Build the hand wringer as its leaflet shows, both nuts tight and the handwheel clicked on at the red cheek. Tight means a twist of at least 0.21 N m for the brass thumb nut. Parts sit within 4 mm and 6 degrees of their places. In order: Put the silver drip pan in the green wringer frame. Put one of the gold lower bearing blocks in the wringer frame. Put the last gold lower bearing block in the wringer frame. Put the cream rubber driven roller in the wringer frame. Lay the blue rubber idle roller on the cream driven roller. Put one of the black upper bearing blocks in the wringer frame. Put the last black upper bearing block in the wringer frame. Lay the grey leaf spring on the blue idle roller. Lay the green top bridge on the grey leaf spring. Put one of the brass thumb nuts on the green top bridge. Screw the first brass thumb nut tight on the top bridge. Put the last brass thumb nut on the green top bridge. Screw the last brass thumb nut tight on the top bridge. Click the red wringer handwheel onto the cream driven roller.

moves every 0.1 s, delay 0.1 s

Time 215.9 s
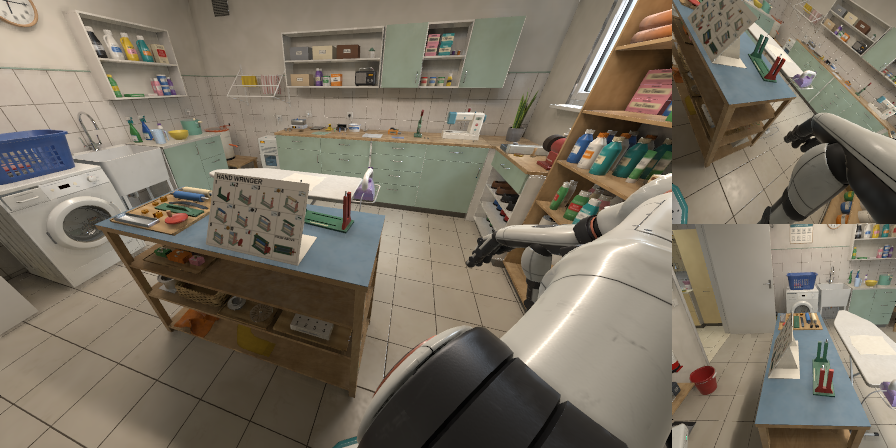C532 R590600341500600500479500598136t521485675i530648677m506649678r482650673l460647646e514541257

hold
R500498500
R500495500e500495500
R500490500e500490500
R500486500e500485500
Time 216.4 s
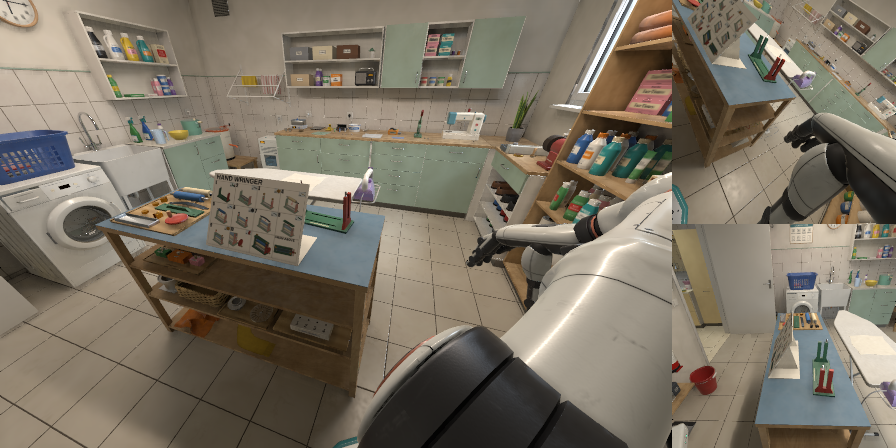C532 R590599341500600500479500598136t521485675i530648677m506649678r482650673l460647646e515541257

R500482500e500482500
R500477500e500480500
R500473500e500479500
R500476500e500479500
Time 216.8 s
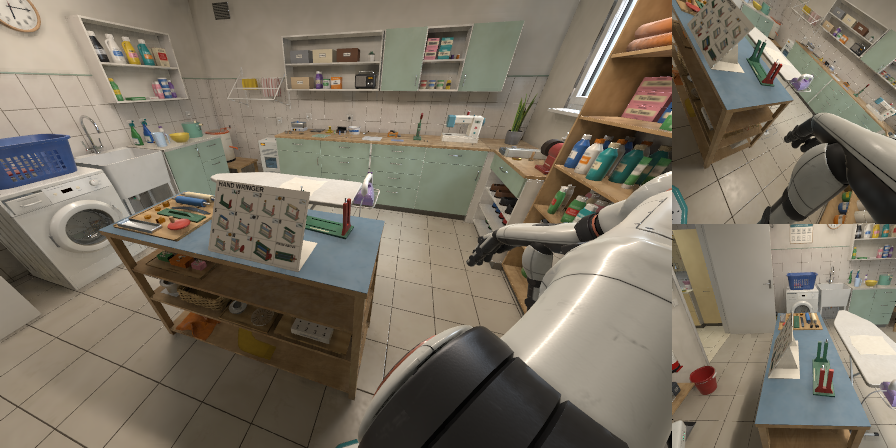C532 R590598341500600500479500598136t521485675i530648677m506649678r482650673l460647646e515542257

R499479500e500479500
R499479500e500479500
R500478500e500479500
R500480500e500479500
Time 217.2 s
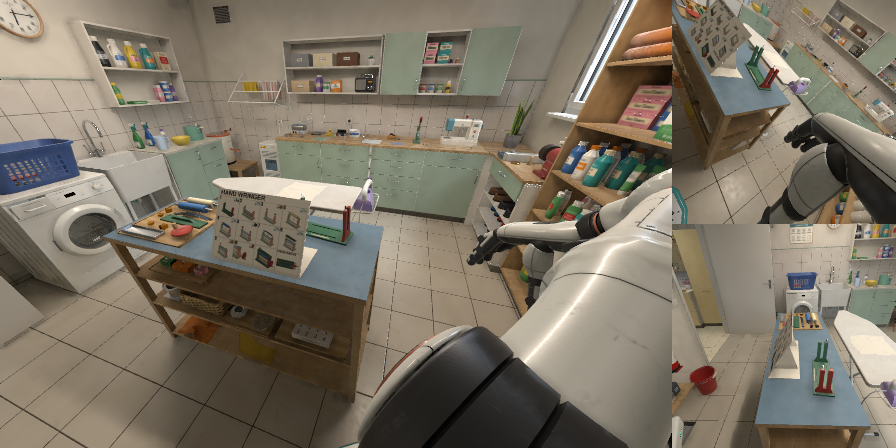C532 R590598341500600500478500598136t521485675i530648677m506649678r482650673l460647646e515542257

R500481500e500479500
R500479500e500479500
R500479500e500479500
R500478500e500479500
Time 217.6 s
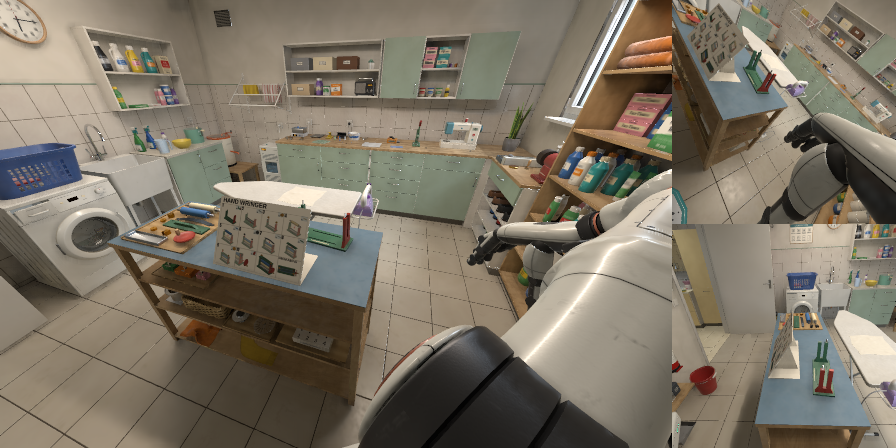C532 R590598341500600500479500598136t521485675i530648677m506649678r482650673l460647646e515542257

R499480500e500479500
R499479500e500479500
R500478500e500479500
R500477500e500479500
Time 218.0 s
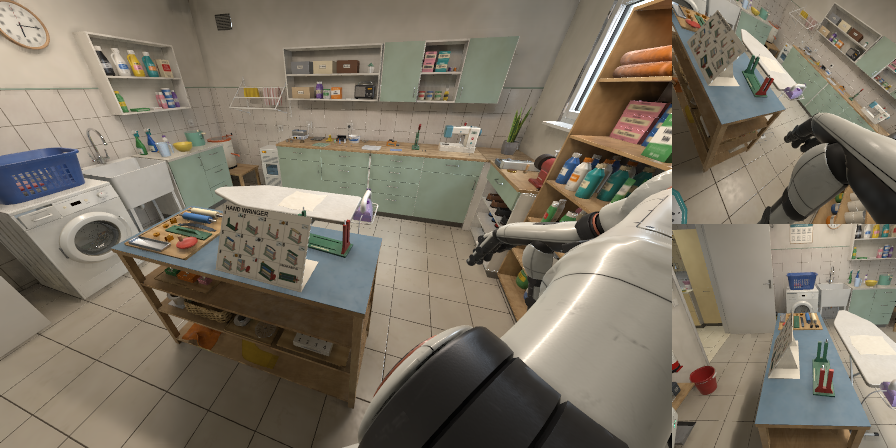C532 R590598341500600500478500598136t521485675i530648677m506649678r482650673l460647646e515542257

R500479500e500479500
R500480500e500479500
R500480500e500479500
R500480500e500479500
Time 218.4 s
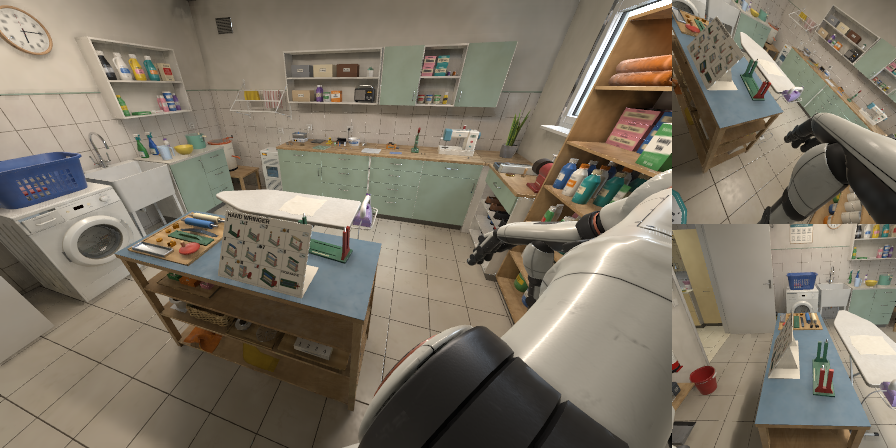C532 R590598341500600500479500598136t521485675i530648677m506649678r482650673l460647646e515542257

R499479500e500479500
R499479500e500479500
R500478500e500479500
R500481500e500479500
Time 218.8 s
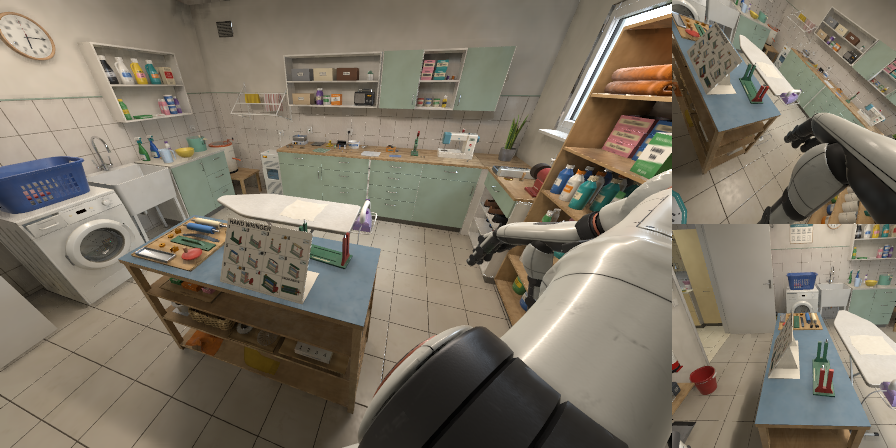C532 R590598341500600500478500598136t521485675i530648677m506649678r482650673l460647646e515542257

R500484500e500479500
R500490500e500485500
R500494500e500492500
hold
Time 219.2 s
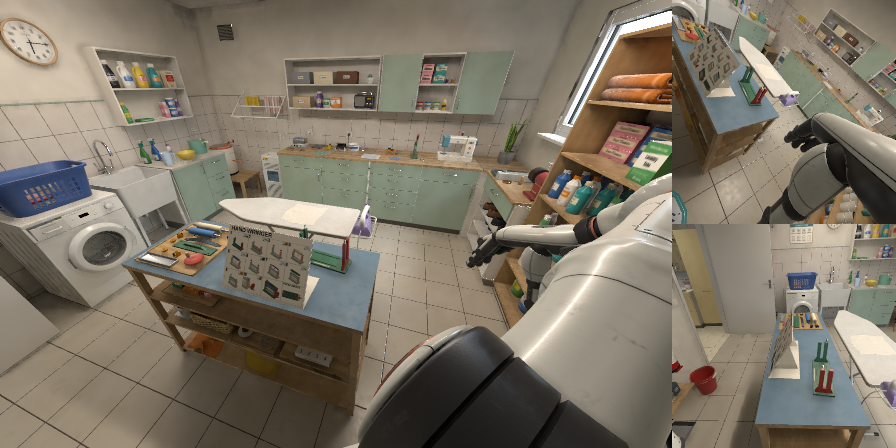C532 R590600341500600500479500598136t521485675i530648677m506649678r482650673l460647646e515541257

hold
hold
B501501500
B502504498
B504509496
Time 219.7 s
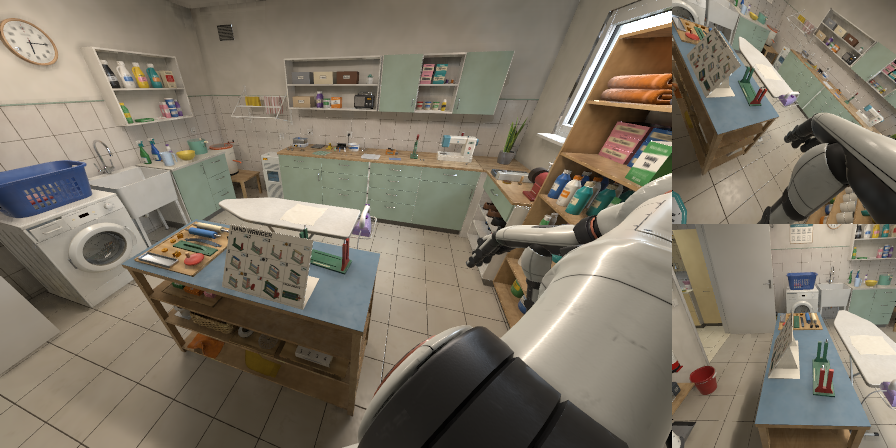C532 R590600341500600500479500598136t521485675i530648677m506649678r482650673l460647646e514541257

B506515495
B509520493
B511524491
B514528489
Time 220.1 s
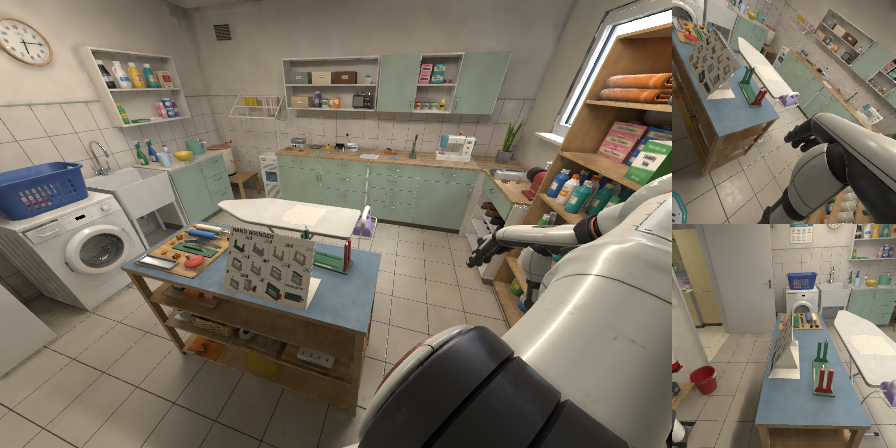C532 R590600341499600500478500598136t521485675i530648677m506649678r482650673l460647646e514541258

B516533487
B518537485
B519541484
B521545483
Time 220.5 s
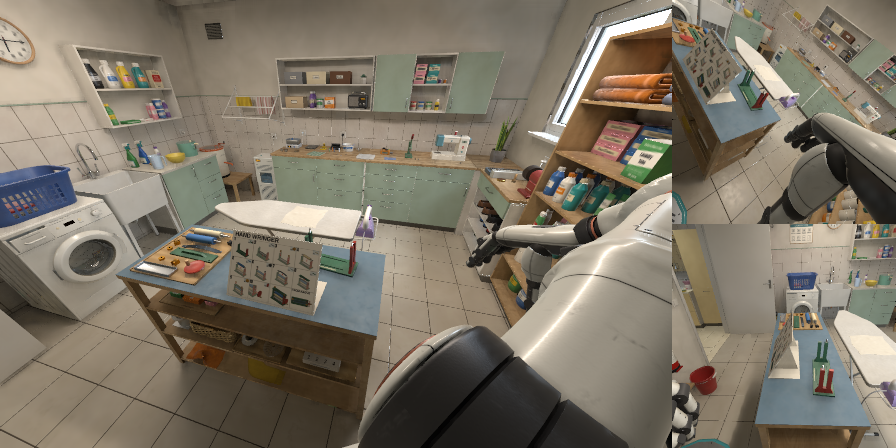C532 R590600341500600500479500598136t521484675i530648677m506649678r482650673l460647646e514541257

B523548482
B525552480
B527555478
B528557478
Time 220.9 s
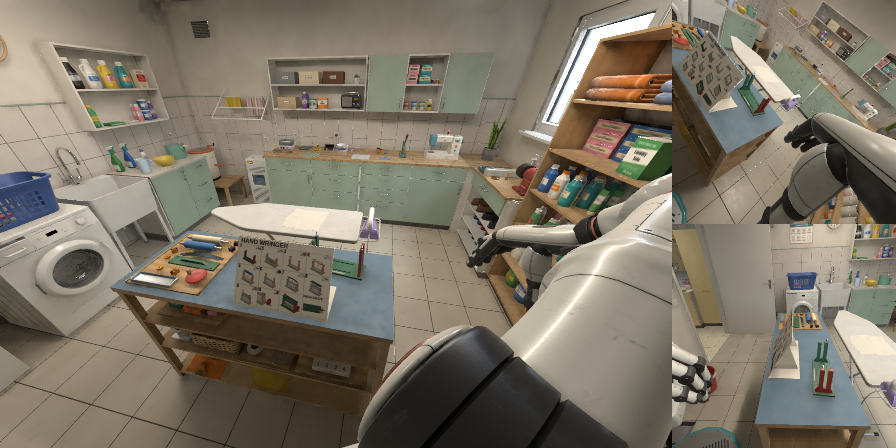C532 R590600341500600500479500598136t521484675i530648677m506649678r482650673l460647646e514541257

B529560477
B530562476
B531564475
B531564475
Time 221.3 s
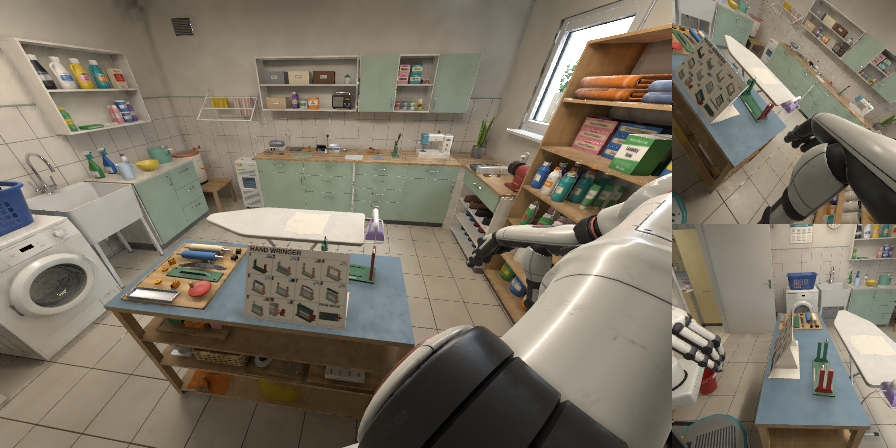C532 R590600341500600500478500598136t521484675i530648677m506649678r482650673l460647646e514541258

B532566474
B533567474
B533568474
B533567474
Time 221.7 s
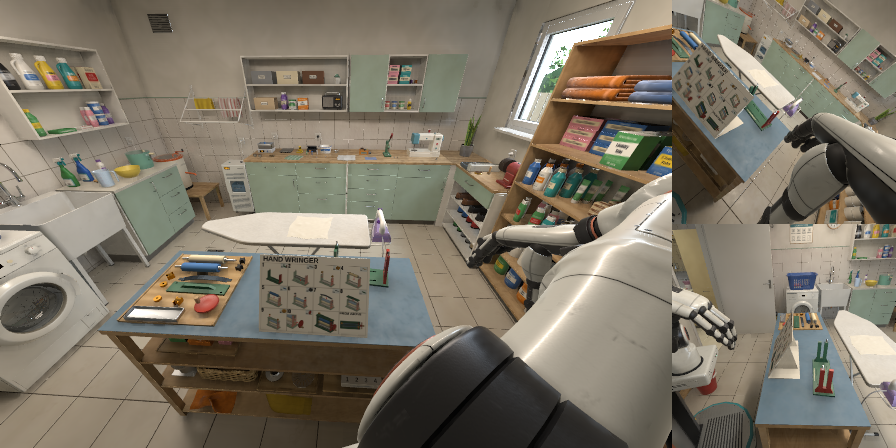C532 R590600341500600500479500598136t521484675i530648677m506649678r482650673l460647646e514541257

B532566474
B532566474
B532564475
B531563475
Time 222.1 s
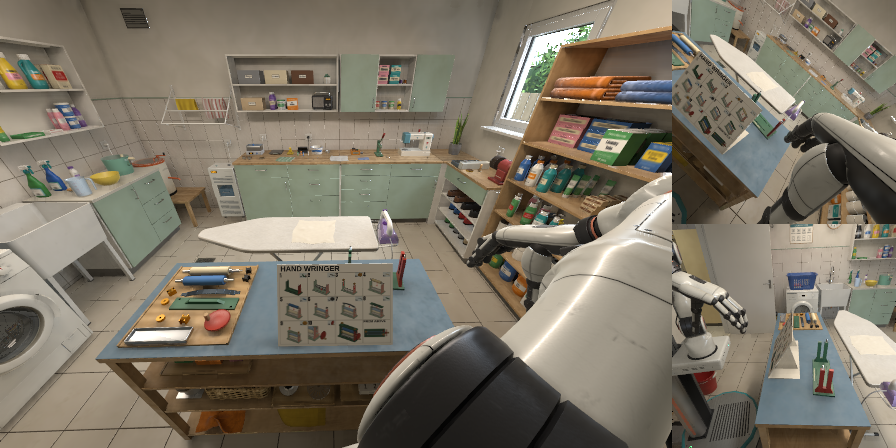C532 R590600341500600500479500598136t521484675i530648677m506649678r482650673l460647646e515541257

B530561476
B529560477
B528558478
B526555478
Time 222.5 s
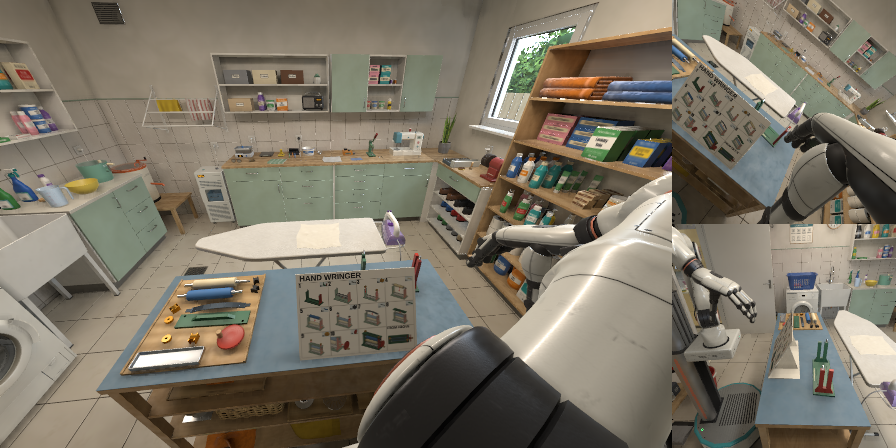C532 R590600341500600500479500598136t521484675i530648677m506649678r482650673l460647646e515541257

B524551480
B523548482
B522545483
B520541484
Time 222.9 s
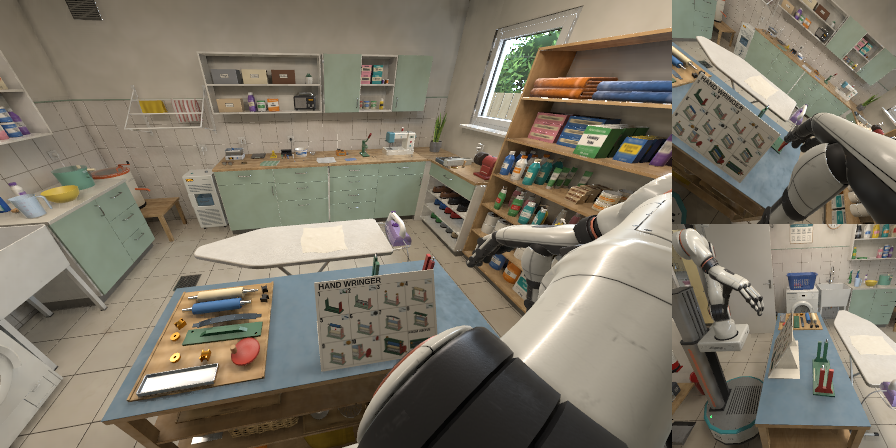C532 R590600341500600500479500598136t521484675i530648677m506649678r482650673l460647646e515541257

B517536485
B515532487
B513529489
B511524491
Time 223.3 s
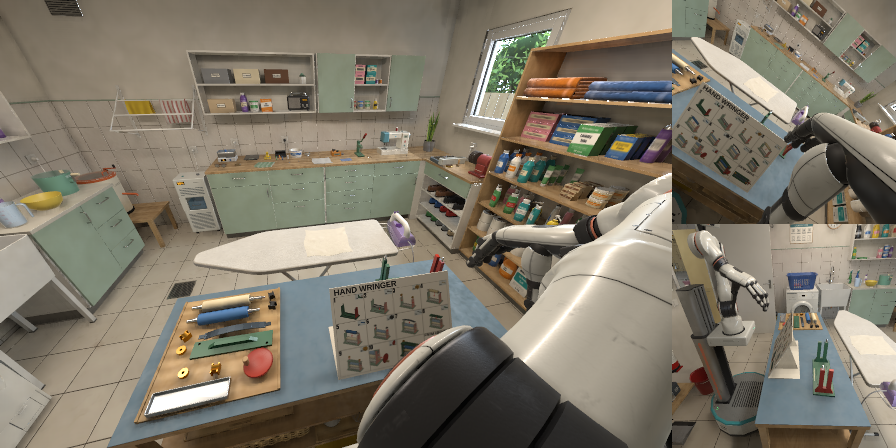C532 R590600341500600500479500598136t521484675i530648677m506649678r482650673l460647646e515541257

B509519493
B507514495
B504509496
hold
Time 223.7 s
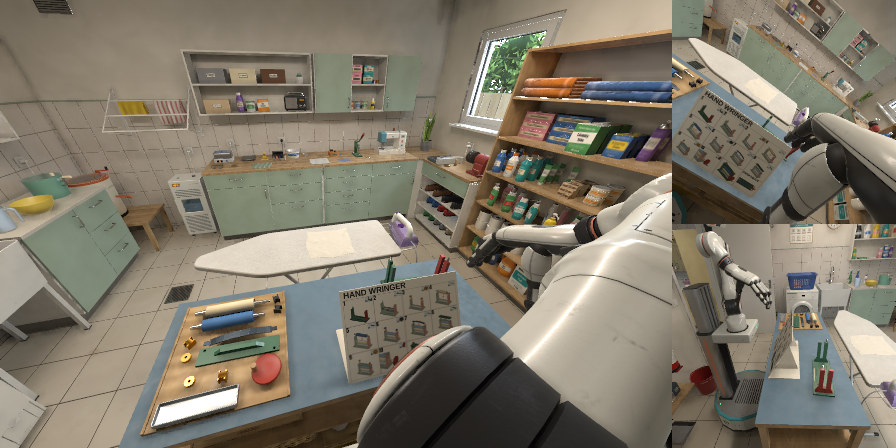C532 R590600341500600500479500598136t521484675i530648677m506649678r482650673l460647646e515541257

hold
hold
hold
hold
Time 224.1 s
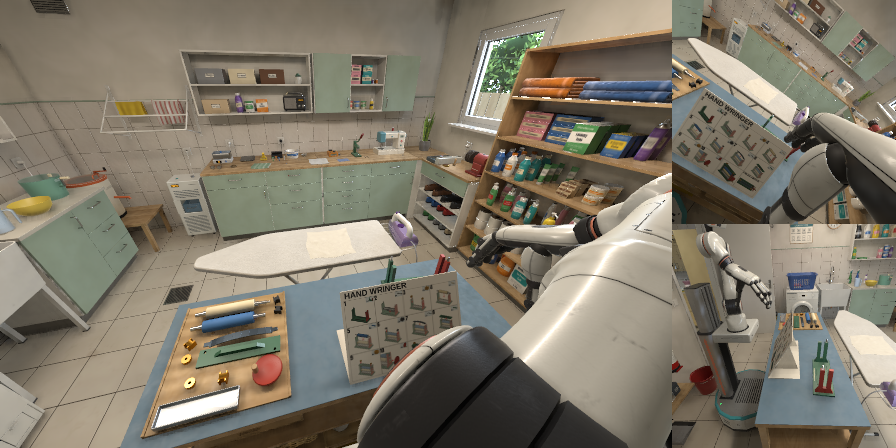C532 R590600341500600500478500598136t521484675i530648677m506649678r482650673l460647646e514541257

hold
Ri501500500r500493501l500499500
Ri502500500m501500500r500461498l502479508
Ri503500500m503500500r502417467l507436502
Rr503420431l510413467
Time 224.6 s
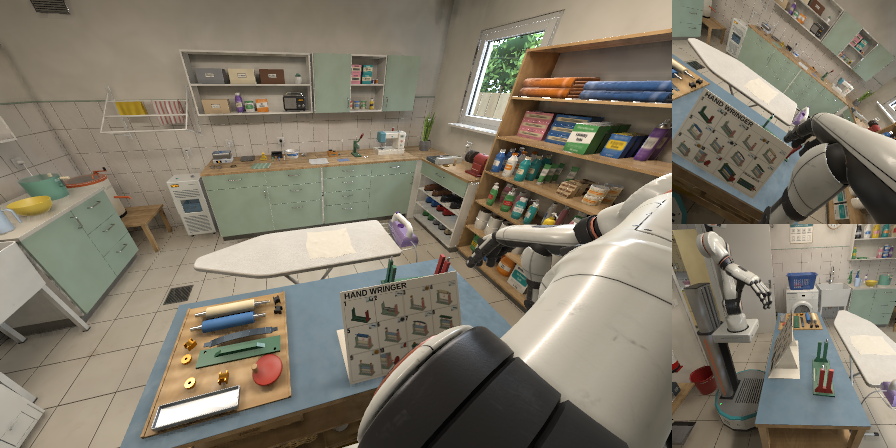C532 R590600341500600500479500598136t521485675i531648677m506649678r482622673l461633652e515541257

Rm502500500r502457431l507436435
Rr501490462l503476442
Ri501500500r501499491l500500470
Rr501500497l501500494
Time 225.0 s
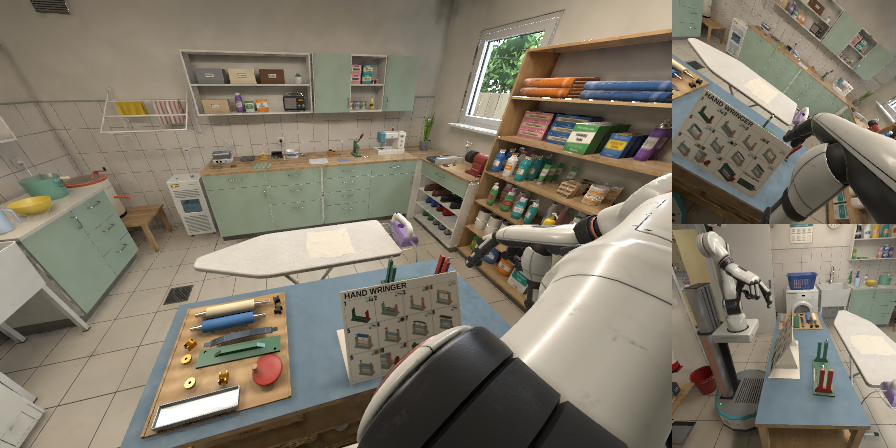C532 R590600341500600500479500598136t521484675i533648677m509649678r485557600l470554590e514541257

R498499501499500501500t500504501i500493501m500496500r501501494l501501497
R494498504496500503500t500510501i500487501m500490500
R487501507492500505500t500511501i500486500m500488500l500501498
R477512511488499508500t500513500i500489500m500488500
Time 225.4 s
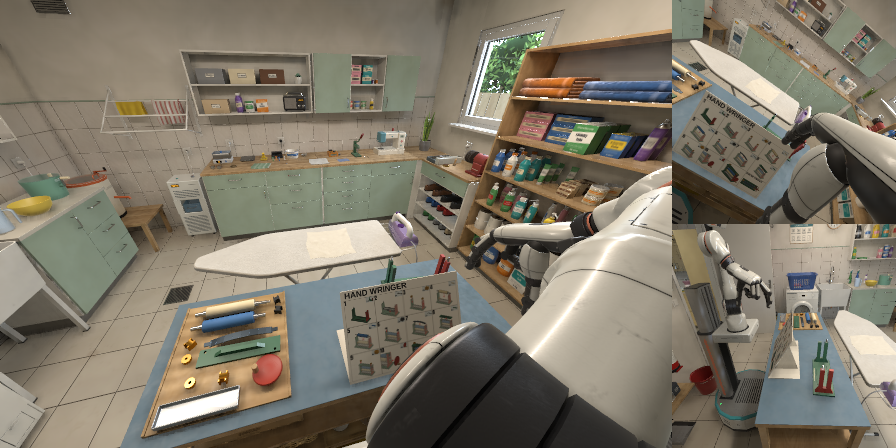C532 R588599342497600496479504598126t522492677i533637678m509642678r486558595l470556585e516541258

R468522513484499510500t500512500i500489500m500488500
R458529514480499510500t500512500i500487500m500488500
R451530513478499508500t500513500i500488500m500488500
R445529511477498505500t500512500i500488500m500488500
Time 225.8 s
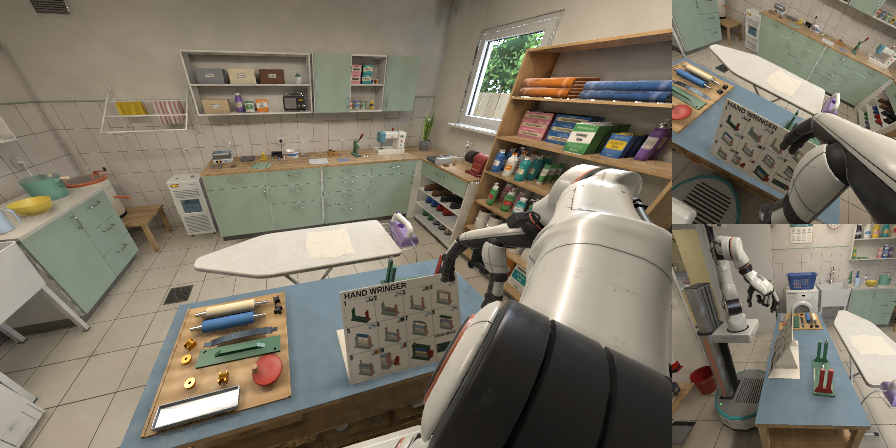C532 R572609346484594469476527593096t522507677i533622678m509626678r486557594l470555585e523540261

R442526507477499502500t500511500i500489500m500488500
R439524503477499499500t500510500i500495500m500488500
R438521499479499496500t500503500i500496500m500495500
R437518495481499492500t500503500m500496500
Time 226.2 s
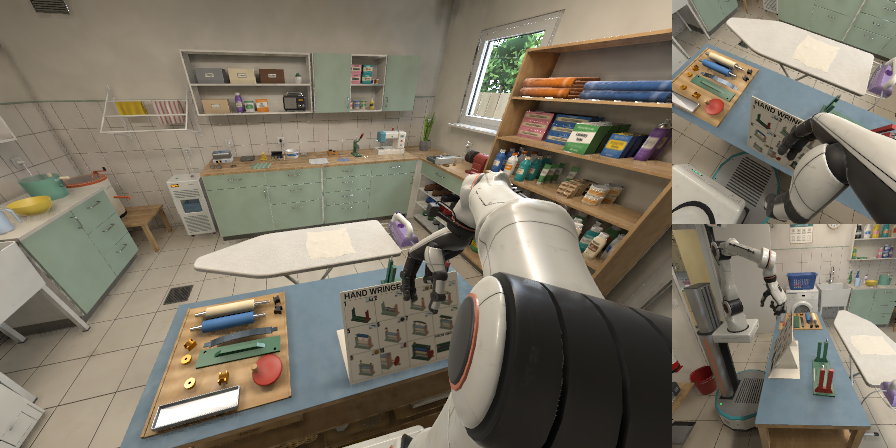C532 R547620346485577437474558577068t522521677i533611678m509611678r486557594l470555585e529539267

R437514491483499488500t500498500i501500500m501500500
R439512488487499485500t500505500i500498500m500496500r500500498l500500499
R442510486491499484500t500502500i500499500m500499500r499500500l501500500
R444509485496499482500t500505500i499497500m500497500r500500499
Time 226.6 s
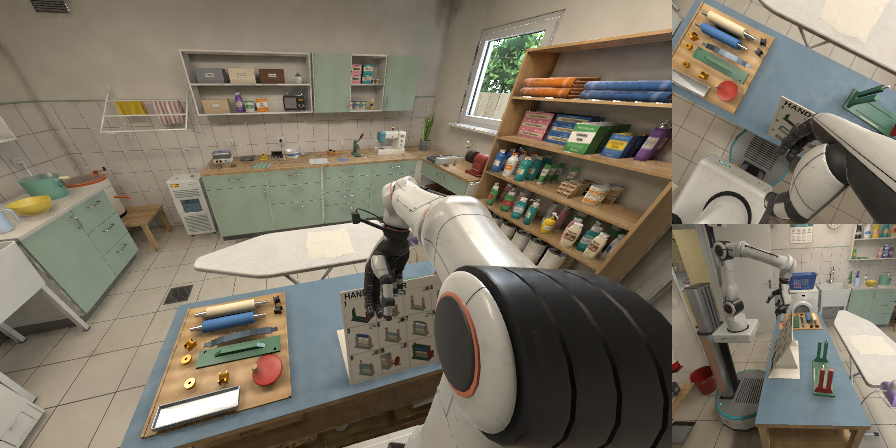C532 R522625341501561421488579560064t522523677i534609678m509608678r486557593l470555584e529539271

R447507484500499482500t500501500i500501500m500501500r500500501l500500501
R449507484504499483500i500501500
R451508485509499483500
R452508487513499485500
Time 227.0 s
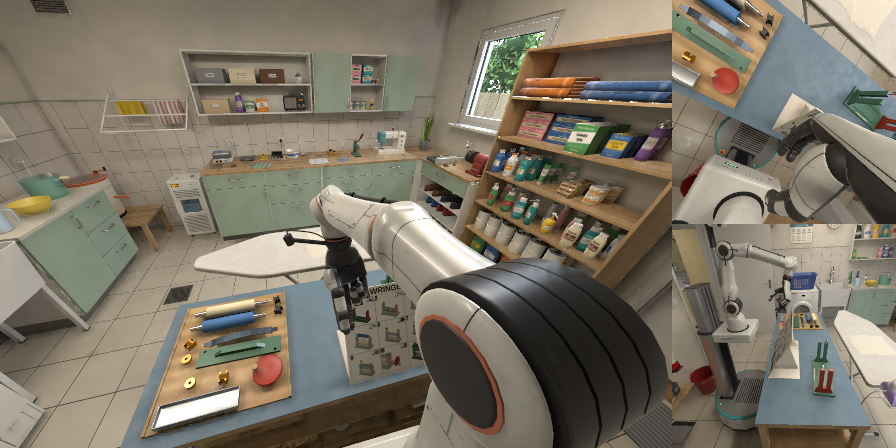C532 R500629335520559422509578562062t522525677i533609678m509609678r486557594l470555585e526540272

R450509489517499488500t500499500
R450511492520498490500
R447513496523497494500
R443516498525496499500
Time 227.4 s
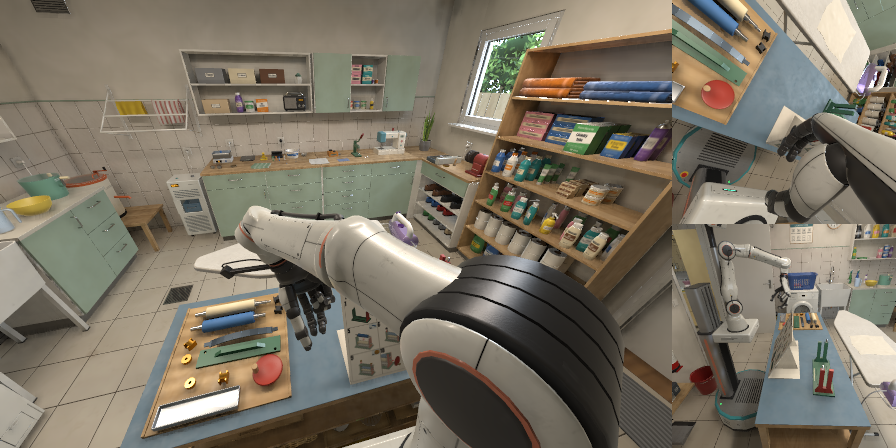C532 R479634332536573442520555581063t522524677i533609678m509609678r486557594l469555585e524540271

R443518500525495503500
R444519501522494507500
R444521500519494510500
R444523499517493512500
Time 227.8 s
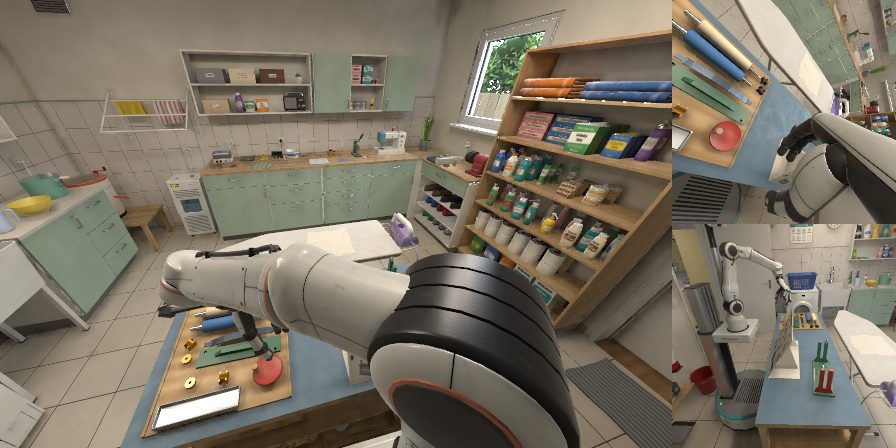C532 R454643334537589474511524597063t522524677i533609678m509609678r486557594l469555585e518540272

R446525496514493513500
R447527492511492513500
R451529489508492513500
R452532485506491513500
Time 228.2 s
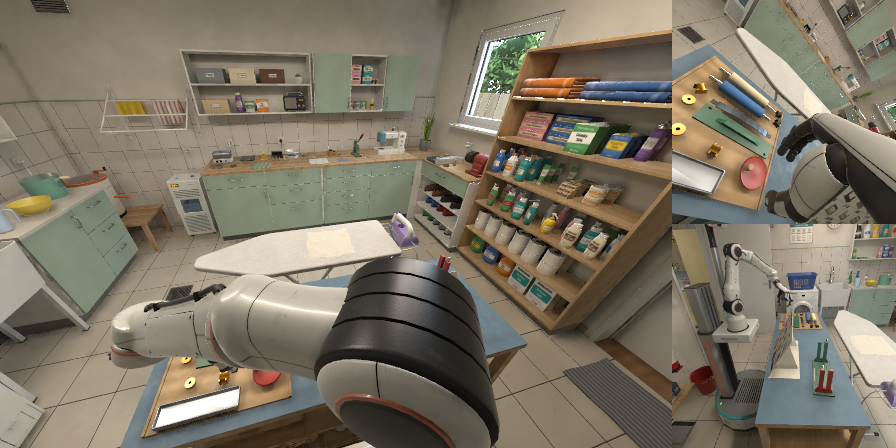C532 R429654332524597496497505600063t522524677i533609678m509609678r486557594l469555585e509542273

R457535482503491512500
R461536480501492511500
R468536480500493510500
R475535481499493509500
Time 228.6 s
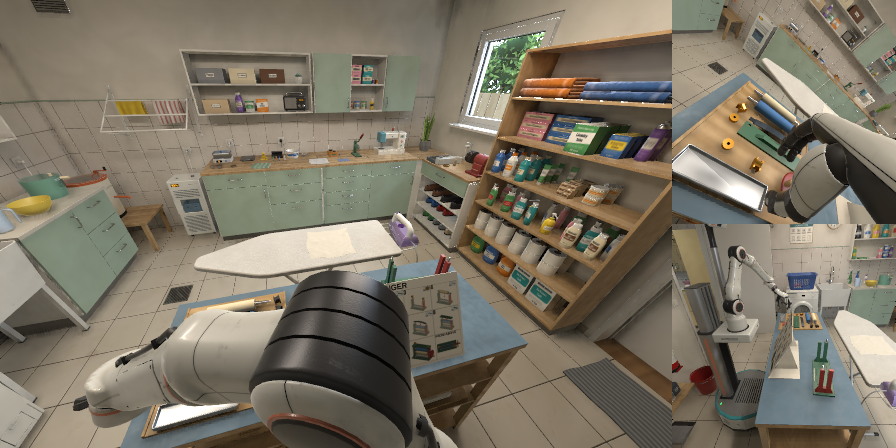C532 R409670324509600503484499599063t522524677i533609678m509609678r486557594l469555585e498545273

R484531484498495507500
R490527488497496505500
R495522493
R499517497499499502500
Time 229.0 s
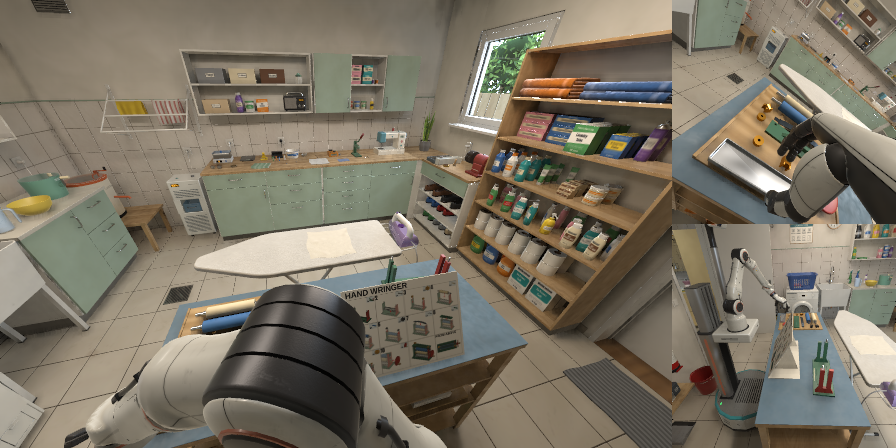C532 R401683317502600501477500597063t522524677i533609678m509609678r486557594l469555585e490549273

R501509499
hold
hold
hold
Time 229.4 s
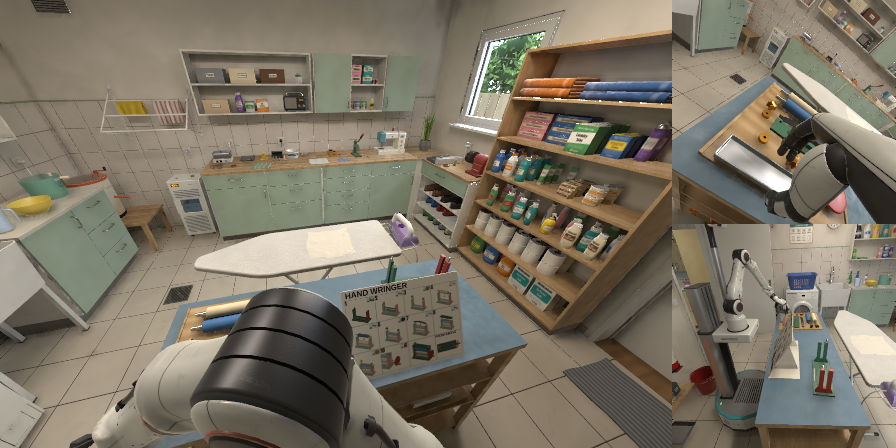C532 R401686317500600500476500597063t522524677i533609678m509609678r486557594l469555585e487550273

R501500501
hold
R499502501
R496506503
R493512504
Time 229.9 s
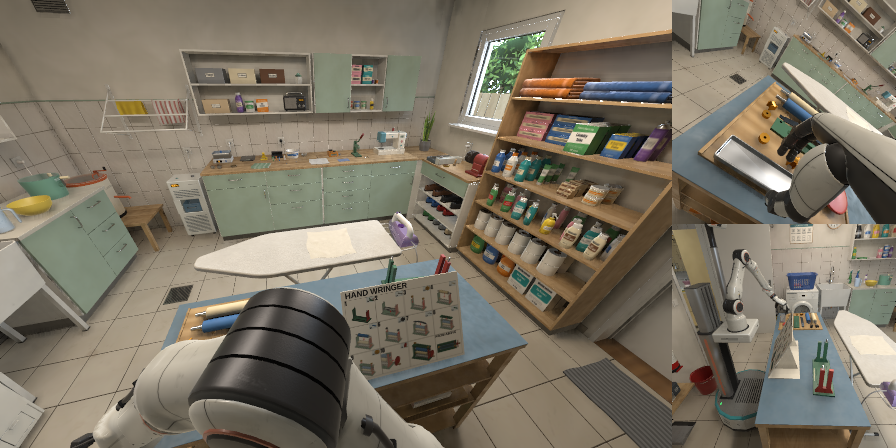C532 R400687317500600500476500597063t522524677i533609678m509609678r486557594l469555585e486550273

R493516504500499500500
R496518502
R499517501
R500513500
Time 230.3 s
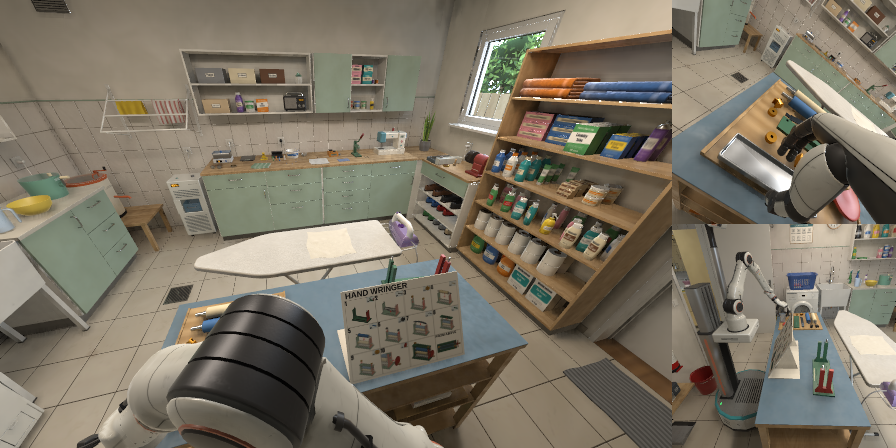C532 R398695318501600500475500597063t522524677i533609678m509609678r486557594l469555585e481554275

R501510500
R501506500
R501503500
hold
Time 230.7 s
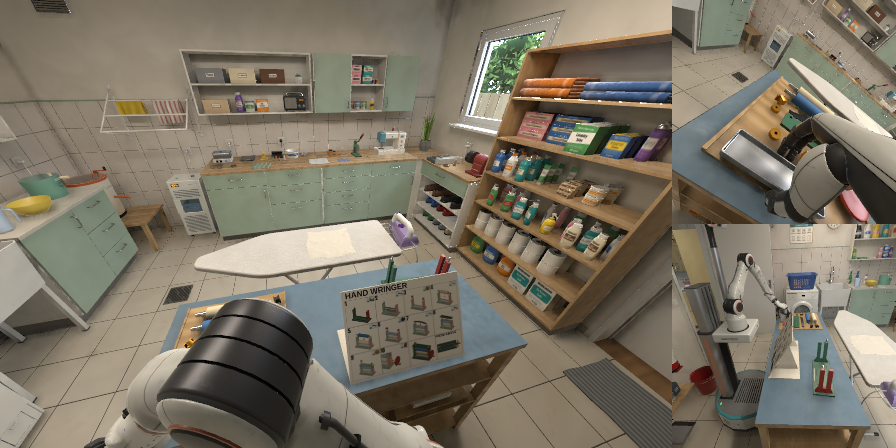C532 R398699318501600500475500597063t522524677i533609678m509609678r486557594l469555585e478556275

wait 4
R502498500
hold
hold
hold
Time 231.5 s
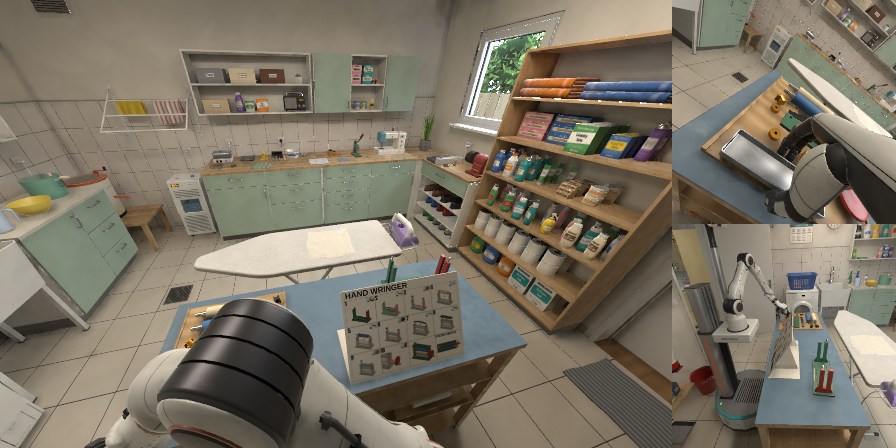C532 R398698318500600500475500597063t522524677i533609678m509609678r486557594l469555585e478556275

Rt500503500i500497500m500497500
Rt500505500i500495500m500495500
Ri500495500m500495500
Rt500504500i500495500m500495500
Rt500504500i500495500m500495500
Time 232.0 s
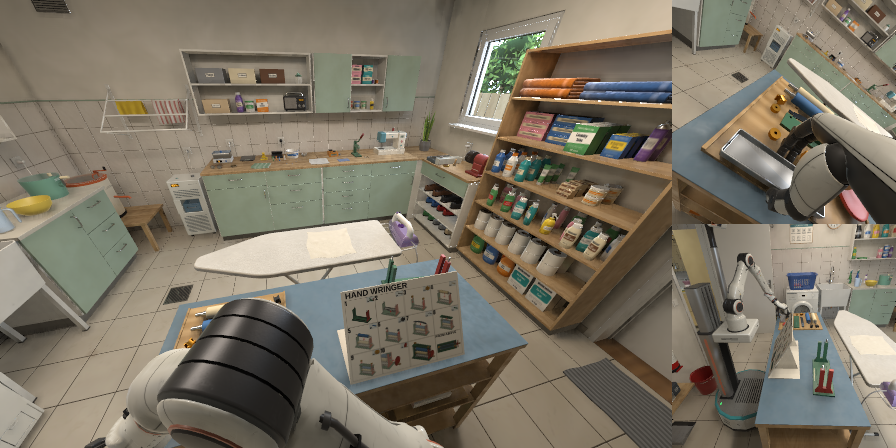C532 R398699318500600500475500597055t522528677i533604678m509605678r486557594l469555585e478556275

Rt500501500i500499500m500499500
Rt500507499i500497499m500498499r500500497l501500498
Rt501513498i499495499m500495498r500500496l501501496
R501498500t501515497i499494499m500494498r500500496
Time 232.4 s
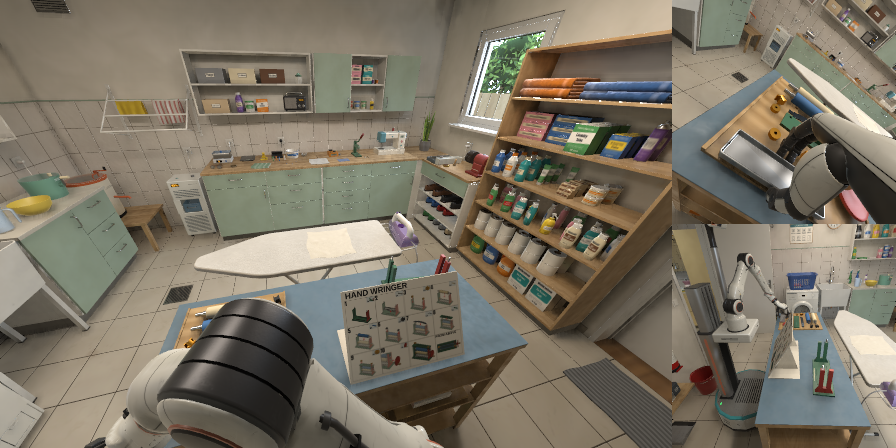C532 R398699318501600500475500597052t522529677i534602678m509603678r486557593l470556584e478556275

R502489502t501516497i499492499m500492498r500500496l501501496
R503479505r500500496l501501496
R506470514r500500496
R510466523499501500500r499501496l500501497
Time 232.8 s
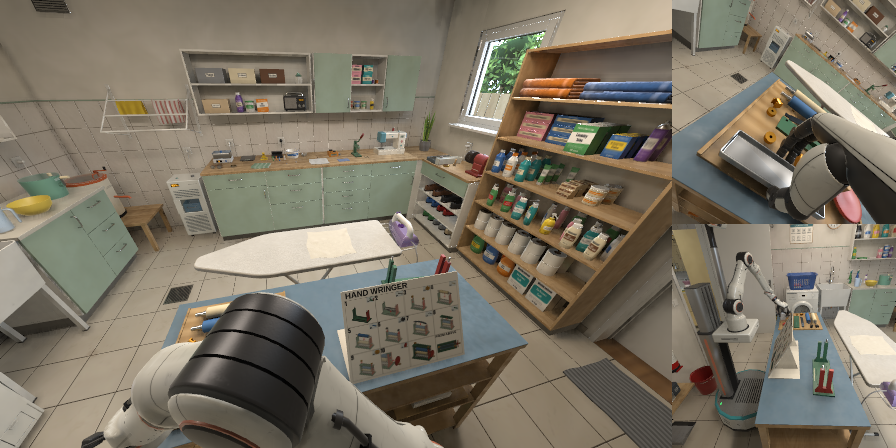C532 R398693320500600500475500597051t522530676i533602678m509602678r486557587l470557578e481554275

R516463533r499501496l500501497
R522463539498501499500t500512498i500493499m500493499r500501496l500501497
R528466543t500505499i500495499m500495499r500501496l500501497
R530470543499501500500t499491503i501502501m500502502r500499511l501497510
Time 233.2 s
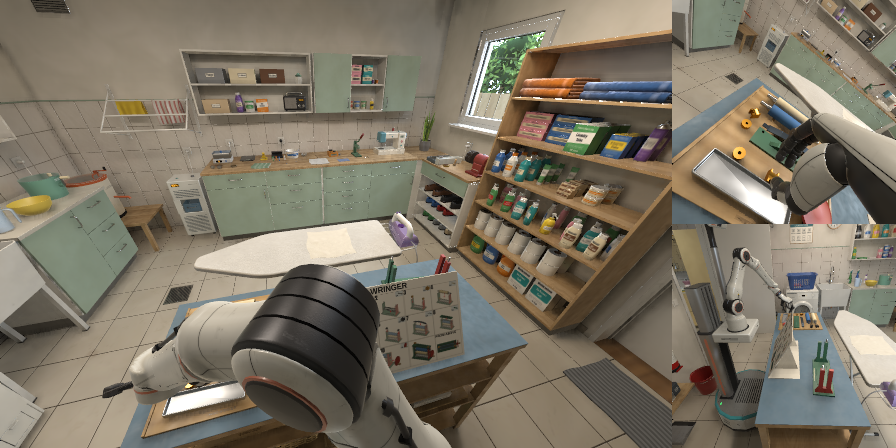C532 R406678335501600498477502597027t522545674i533594677m509594676r486558583l470558575e492548278

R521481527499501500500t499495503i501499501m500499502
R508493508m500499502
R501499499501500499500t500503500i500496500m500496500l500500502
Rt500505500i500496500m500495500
